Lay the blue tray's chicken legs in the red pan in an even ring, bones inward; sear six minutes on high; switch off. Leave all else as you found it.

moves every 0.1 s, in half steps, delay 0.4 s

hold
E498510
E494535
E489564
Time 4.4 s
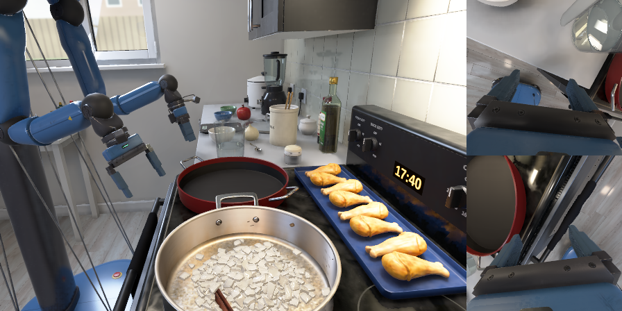C521 R438587421545589489432526432094e337552451 L453588525532594485530475408094e358554548

E485583
E486579
E490555
hold
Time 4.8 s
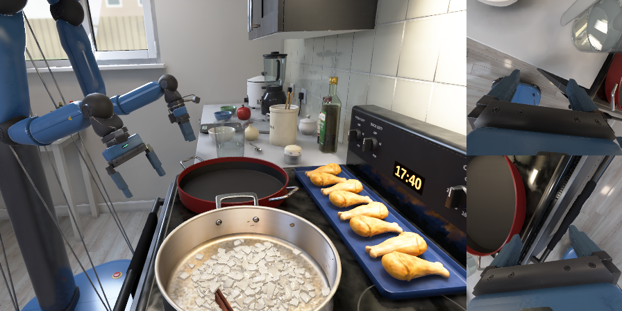C521 R438587421545589489432526432094e337552451 L453588525532594485530475408094e358554548

hold
hold
hold
hold
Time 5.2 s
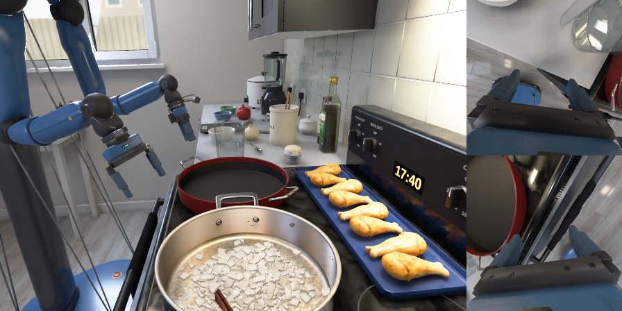C521 R438587421545589489432526432094e337552451 L453588525532594485530475408094e358554548

hold
R514484488493500499500 L497480515504498495500
R531466474487500500472 L492458532509496488500
R544448460479500500500 L489438547514496483500
R552436449476502497500 L488426561516496480500
R552430442476502497500 L490424569518498479500
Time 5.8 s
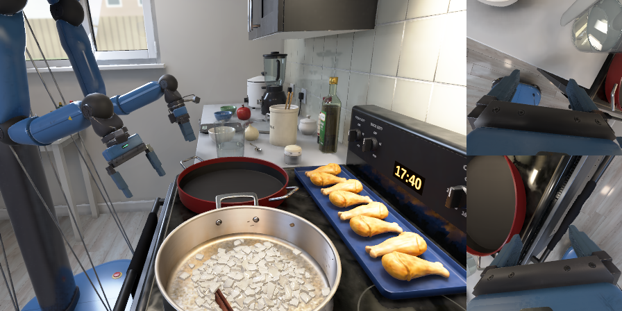C521 R438587421545589489432526432094e337552451 L453588525532594485530475408094e358554548

R549428439476500497500 L493428575522498481500
R549428439475498496500 L500432580522498481500
R548430442474498494500 L508436582520498482500
R540442453477500495500 L520438582521496484500
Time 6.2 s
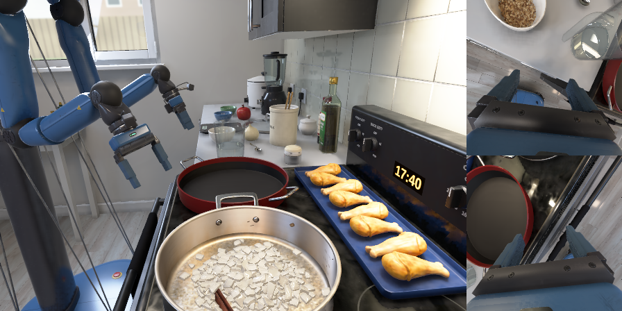C521 R447577413545586476431517429077e348555447 L451575535544590495530480407094e353555549

R531456465483500498500 L529438578519496485500
R517476481490498499500 L528450564516496487500
L522464549513498491500
L512480526
